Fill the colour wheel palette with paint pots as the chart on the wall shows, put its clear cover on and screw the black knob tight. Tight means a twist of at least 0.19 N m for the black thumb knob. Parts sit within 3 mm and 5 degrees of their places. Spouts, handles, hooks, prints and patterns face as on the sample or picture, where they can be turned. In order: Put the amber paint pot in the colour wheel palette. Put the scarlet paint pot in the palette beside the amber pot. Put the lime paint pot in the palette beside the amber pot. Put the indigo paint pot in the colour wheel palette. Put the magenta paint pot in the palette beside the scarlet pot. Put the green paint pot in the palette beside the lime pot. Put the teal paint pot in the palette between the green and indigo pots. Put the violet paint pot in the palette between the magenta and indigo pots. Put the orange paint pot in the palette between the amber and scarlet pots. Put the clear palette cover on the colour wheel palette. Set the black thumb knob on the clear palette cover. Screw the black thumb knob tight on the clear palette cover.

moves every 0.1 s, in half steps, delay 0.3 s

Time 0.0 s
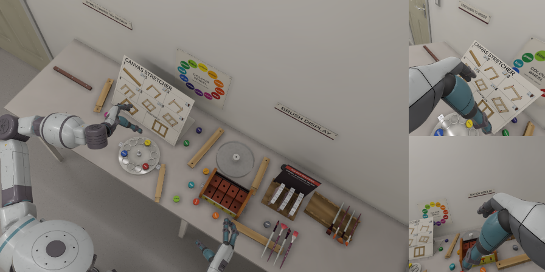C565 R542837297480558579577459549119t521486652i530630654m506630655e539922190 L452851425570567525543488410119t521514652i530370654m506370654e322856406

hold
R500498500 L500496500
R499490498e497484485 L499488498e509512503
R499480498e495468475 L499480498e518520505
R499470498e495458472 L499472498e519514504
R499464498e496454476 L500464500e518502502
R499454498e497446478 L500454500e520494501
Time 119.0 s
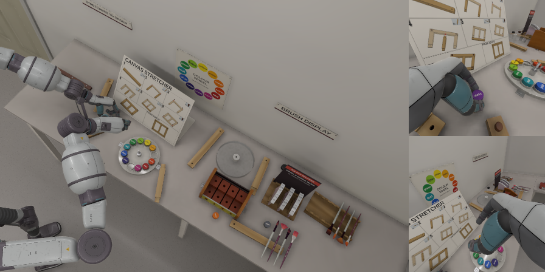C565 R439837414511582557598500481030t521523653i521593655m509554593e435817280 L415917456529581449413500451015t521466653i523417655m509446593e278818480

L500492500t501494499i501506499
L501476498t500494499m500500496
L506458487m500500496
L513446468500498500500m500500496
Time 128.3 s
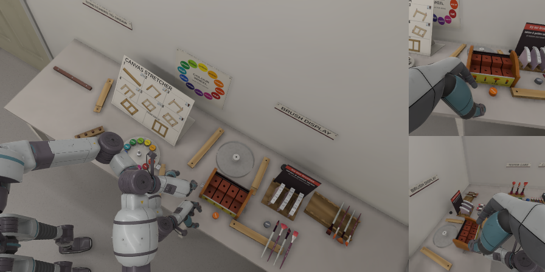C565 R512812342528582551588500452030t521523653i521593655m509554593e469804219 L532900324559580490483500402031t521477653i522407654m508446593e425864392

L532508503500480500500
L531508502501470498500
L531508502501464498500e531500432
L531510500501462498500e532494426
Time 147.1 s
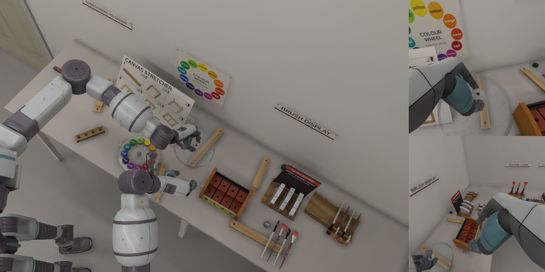C565 R512812343527582551588500452030t521523653i521593655m509554593e469804219 L525874406539590482457501410015t521466653i523417655m509444579e394811449

L389528497494500492500e407494531
L388532501494500492500e406492526
L391528506494500490500
L392530510494500492500
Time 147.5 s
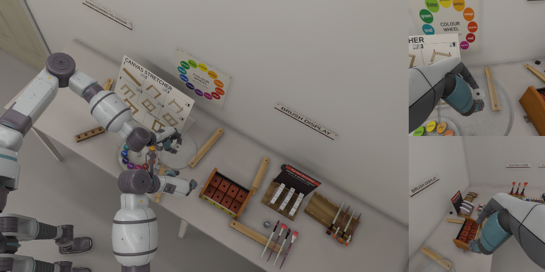C565 R512811343528582551588500452030t521523653i521593655m509554593e469804219 L503878404545587480459501409015t521466653i523417655m509444579e376811457

L389532511494500492500
L392532510494500490500t504482495
L398536510496500493500
L409540508495500495500
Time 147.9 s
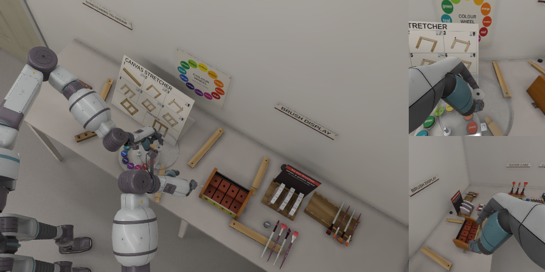C565 R511812343528582551588500452030t521523653i521593655m509554593e468804219 L478885405552583477459500409015t521466653i523417655m509444579e356809462

L434540507497500495500
L464540505
L487530503
hold
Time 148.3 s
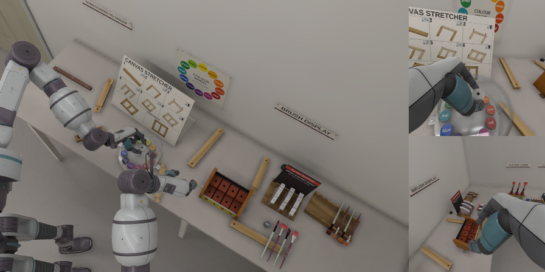C565 R511811343528582551588500452030t521523653i521593655m509554593e468804219 L457892407556579475459500409015t522466653i523417655m509444579e339804463

L500502500
hold
hold
hold
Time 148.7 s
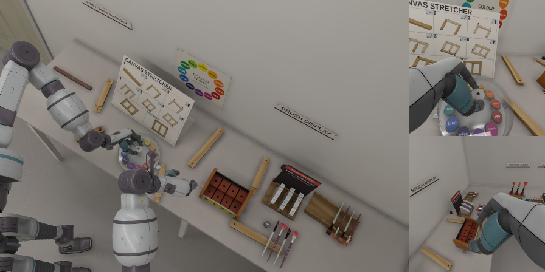C565 R512812343528582550588500452030t521523653i521593655m509554593e469804219 L455897407557578475459500409015t522466653i523417655m509444579e337805463

hold
L499504502
L498508501
L498510501
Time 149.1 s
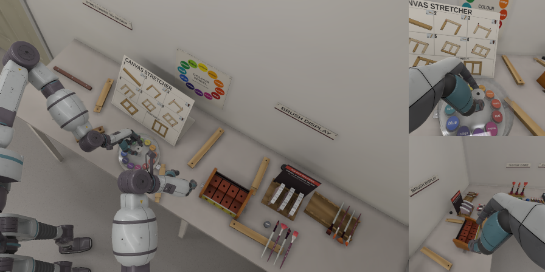C565 R511811343528582551588500452030t521523653i521593655m509554593e468804219 L454897407557578475459500409015t522466653i523417655m509444579e337805463

L498508501
L498508499
L500510500
L500510500
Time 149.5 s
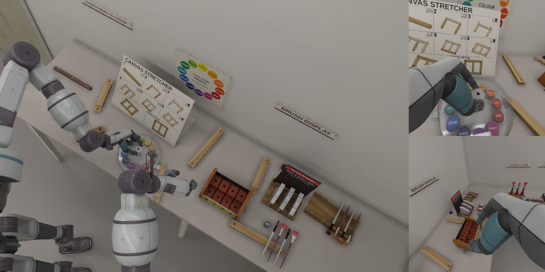C565 R512812343528582550588500452030t521523653i521593655m509554593e469804219 L454899408557578475459500409015t522466653i523417655m509444579e337805463

L500510500
L500510500
L500510500
L500510500
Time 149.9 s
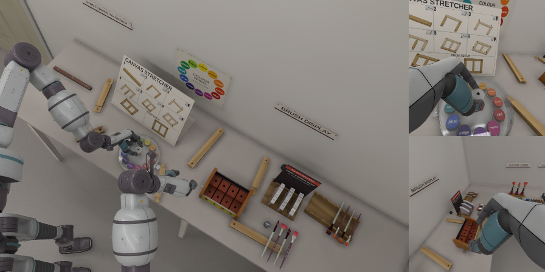C565 R512812343528582550588500452030t521523653i521593655m509554593e469804219 L454901408557578475459500409015t522466653i523417655m509444579e338806463

L498510499
L498510499
L500510500
L500510500
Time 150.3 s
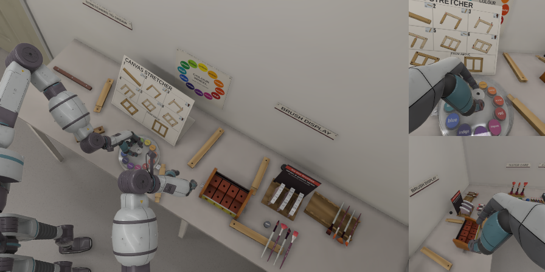C565 R511812343528582550588500452030t521523653i521593655m509554593e469804219 L454903408557578475459500409015t522466653i523417655m509444579e339807463

L498510499
L498510499
L500510500
L500508500
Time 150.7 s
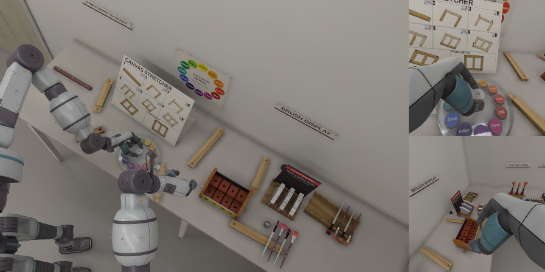C565 R512812343528582550588500452030t521523653i521593655m509554593e469804219 L454906408557578475459500409015t522466653i523417655m509444579e340808463

L500508500
L500506500
R500500500 L500500500
hold
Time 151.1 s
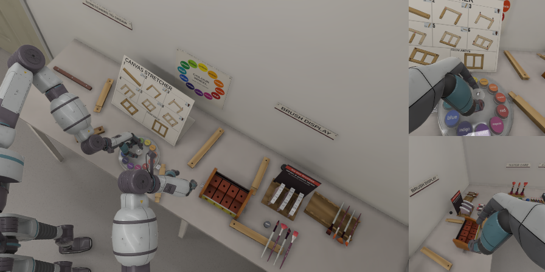C565 R511812343528582550588500452030t521523653i521593655m509554593e469804219 L454908408557578475459500409015t522466653i523417655m509444579e341809463

hold
hold
hold
hold
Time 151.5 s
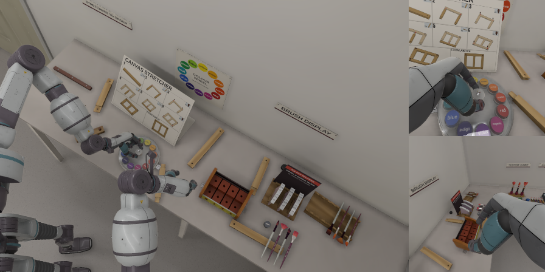C565 R511812343528582550588500452030t521523653i521593655m509554593e469804219 L454908408557578475459500409015t522466653i523417655m509444579e341809463

Lt503483496i502518495
Lt501492499i501509498
Lt500501500i501500500
Li500499500
Li500499500
Lt500500499i499499500
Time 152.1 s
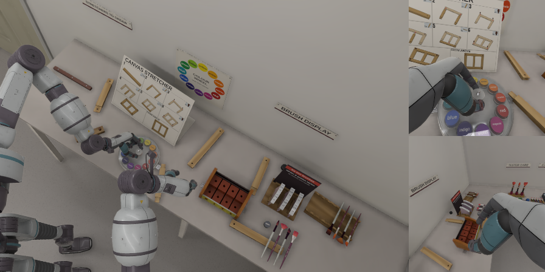C565 R511811343528582551588500452030t521523653i521593655m509554593e469804219 L454908408557578475459500409016t522467653i523417655m509444579e341809463

Lt500501500i500499500
Lt500505500i499495500m500500501
Lt500510500i499491499m500501507
Lt500508500i499493499m500502509
Lt499504500i499496500m500502509
Lm500500507
Lm500499505
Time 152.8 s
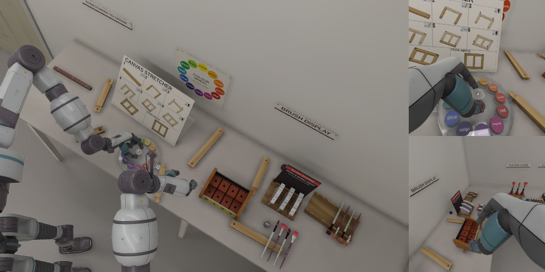C565 R511811343528582550588500452030t521523653i521593655m509554593e469804219 L454908408557578475459500409025t522473653i523411655m509445581e341809463

hold
L500498500
L500488500
L502474501
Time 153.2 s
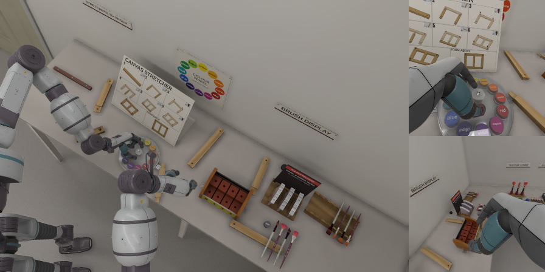C565 R511811343528582551588500452030t521523653i521593655m509554593e469804219 L454908408557578475459500409030t521477653i522407655m509446591e341809463

L514458504499502502500
L531444508501506502500
L552434516502512507500
L567432520506520510500
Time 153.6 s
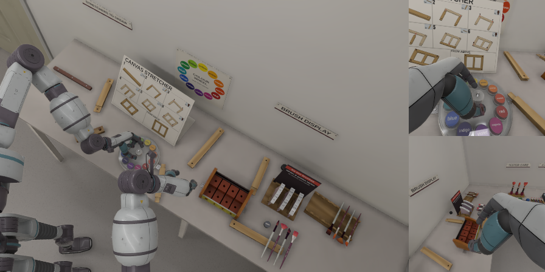C565 R512812343528582550588500452030t521523653i521593655m509554593e469804219 L454906408557578475459500409031t521477653i522407655m509446592e340808463

L578434525507526512500
L584436527508528515500
L586438527511530513500
L584438525511530513500
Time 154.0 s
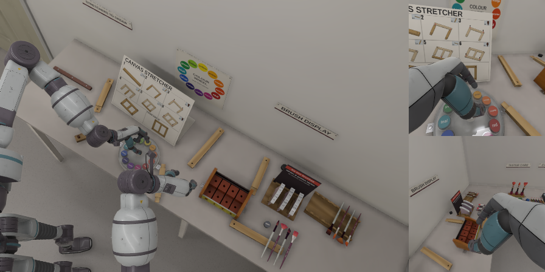C565 R511811343528582551588500452030t521523653i521593655m509554593e468804219 L464893410551581472452500412031t521477653i522407655m509446592e338804463

L584440525511530513500
L584438525513530512500
L581442524514530510500e557500495
L575448520512528509500e560496493
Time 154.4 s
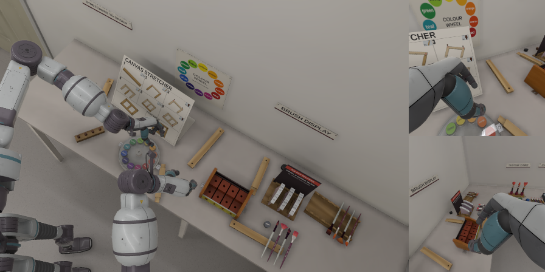C565 R511812343528582550587500452030t521523653i521593655m509554593e469804219 L480880416536588469435500424030t521477653i522407655m509446592e344804463

L560458516511522507500
L542472511507516504500
L523482508506508502500
hold
